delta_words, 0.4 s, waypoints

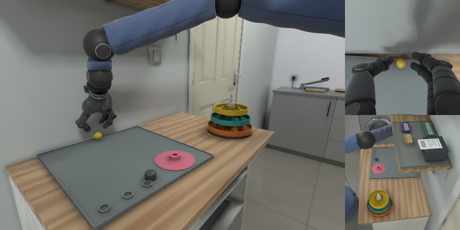R -313 254 760, -33 79 52, 71 -16 68, 43, tips 0 -33 177, 15 31 178, -15 32 178. Base. Camera 1167, 0 27 96, 100 0 0

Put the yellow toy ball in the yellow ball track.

R left 1 down 30 away 1 tipaway 0 open 1t500500500i500500500m500501500
